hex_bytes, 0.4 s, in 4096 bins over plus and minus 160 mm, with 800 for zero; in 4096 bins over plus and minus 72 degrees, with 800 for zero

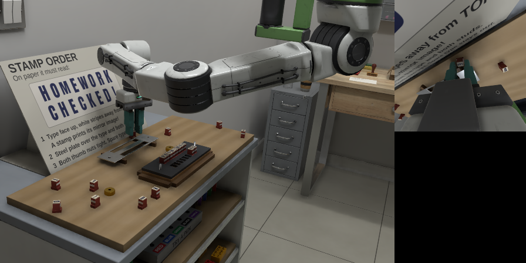R -158 439 1138, 0 100 0, 75 0 66, 21. Base. Camera 487, 2 35 93, 100 -7 0

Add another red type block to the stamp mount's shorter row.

800800800800800800FFF800800800
